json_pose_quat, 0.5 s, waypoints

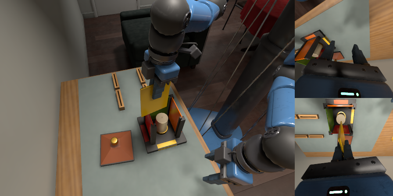R 529 177 290, 10 2 -99, -22 98 0, 8. L 421 390 161, 29 -18 -94, 53 85 0, 56. Base. Camera 632 480 661, -16 -61 -78, -97 25 0
{"right": {"position": [0.529, 0.177, 0.290], "rotation": [0.051, -0.110, 0.993, 0.005], "gripper": 0.008}, "left": {"position": [0.421, 0.390, 0.161], "rotation": [0.167, 0.269, 0.947, -0.047], "gripper": 0.056}, "base": [0.000, 0.000, 0.000]}

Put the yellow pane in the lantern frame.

{"right": {"position": [0.490, 0.217, 0.278], "rotation": [0.047, -0.016, 0.999, 0.000], "gripper": 0.000}, "left": {"position": [0.421, 0.390, 0.162]}}
